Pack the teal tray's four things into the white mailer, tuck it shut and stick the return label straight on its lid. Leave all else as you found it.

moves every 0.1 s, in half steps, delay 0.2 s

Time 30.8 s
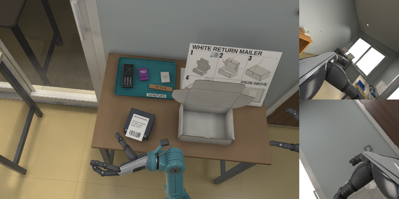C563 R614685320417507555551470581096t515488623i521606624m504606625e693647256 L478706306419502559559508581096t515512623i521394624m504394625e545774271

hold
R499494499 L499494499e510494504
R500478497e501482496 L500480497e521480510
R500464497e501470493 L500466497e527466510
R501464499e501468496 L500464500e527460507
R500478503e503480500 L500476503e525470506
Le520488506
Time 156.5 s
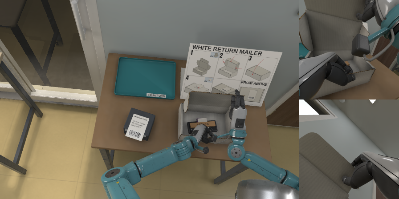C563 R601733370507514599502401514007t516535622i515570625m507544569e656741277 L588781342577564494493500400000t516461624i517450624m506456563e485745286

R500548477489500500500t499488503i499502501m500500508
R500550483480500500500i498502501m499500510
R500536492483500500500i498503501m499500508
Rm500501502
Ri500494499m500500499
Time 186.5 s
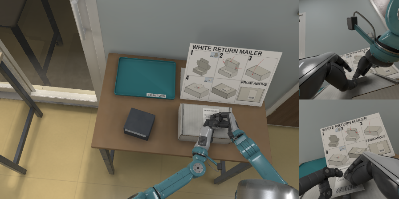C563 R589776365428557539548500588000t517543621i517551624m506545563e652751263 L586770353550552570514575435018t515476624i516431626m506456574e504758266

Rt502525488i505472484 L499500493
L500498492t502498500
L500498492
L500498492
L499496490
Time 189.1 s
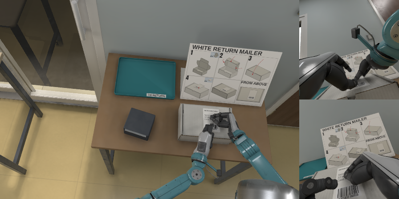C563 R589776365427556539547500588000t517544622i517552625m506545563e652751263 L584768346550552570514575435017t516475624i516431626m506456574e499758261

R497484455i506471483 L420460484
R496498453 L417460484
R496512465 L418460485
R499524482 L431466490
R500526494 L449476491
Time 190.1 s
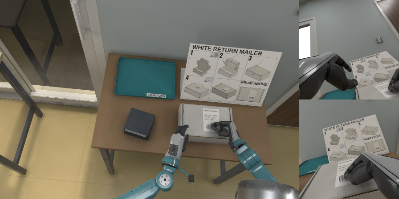C563 R589776355428557539547500588000t516544622i517552625m506546561e653753254 L553751338550552570514574435017t516475624i516431626m506456574e468747253

R503472497t503524488e514494509
R521456493t503514493i504481490m500499504e532488504
R543456483t502495500i500501498m500497505e550482490
R564458474t501481503i499516501m500498511e565474478
R579462467t500481503i498517501e578466468
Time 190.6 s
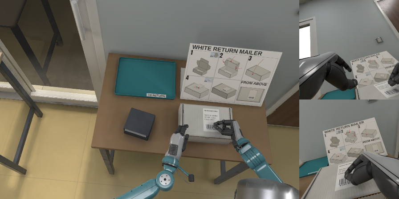C563 R592770353428557539548500588000t514544622i517552625m506545564e656752254 L553752339550552570514574435017t516475624i516431626m506456574e469748253

R587464465t500486502e584458462
R582466467e579452461
R568470472500500500500i500502500m500501501e564454468
R550478479t500499500e548462475
R527488487
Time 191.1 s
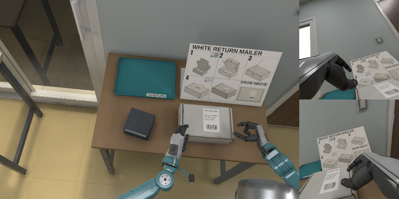C563 R611761346428557539548500588016t515525624i515568625m507543574e676743246 L553752338550552570514575435017t516475624i516431626m506456574e469747253

hold
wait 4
L499500499
hold
hold
hold
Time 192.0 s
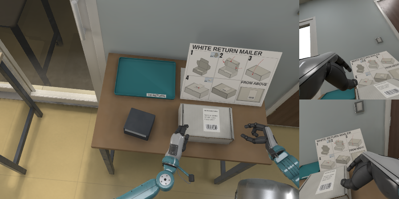C563 R618758342428557539548500588017t515524624i515569625m507544574e682738242 L553752338550552570514575435017t516475624i516431626m506456574e469747253

hold
hold
hold
hold
hold
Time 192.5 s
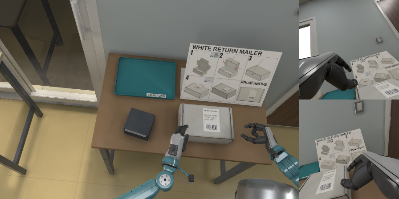C563 R618758343428557539548500588017t515524624i515569625m507544574e682738242 L553752338550552570514575435017t516475624i516431626m506456574e468747253

hold
hold
hold
hold
hold
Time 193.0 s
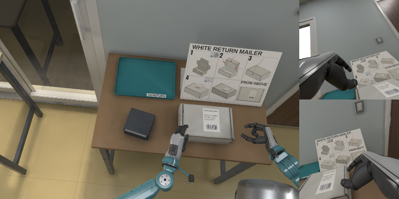C563 R618758343428557539548500588017t515524624i515569625m507544574e682738242 L553752338550552570514575435017t516475624i516431626m506456574e468747253

done
